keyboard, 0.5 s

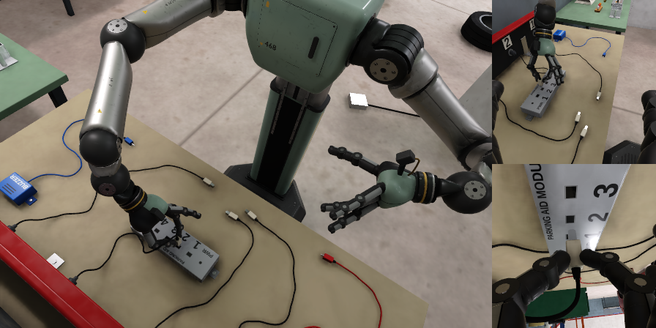R -96 764 295, 54 81 -22, 46 -6 89, 7, tips 0 -12 143, 23 77 145, 0 13 146, -23 78 145. L 235 495 333, -93 28 25, 27 4 96, 126, tips 0 76 145, 23 -103 129, 0 -74 147, -23 -103 129. Base. Camera 853, 10 81 58, 99 -12 0

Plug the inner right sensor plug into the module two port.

R> f17 x7
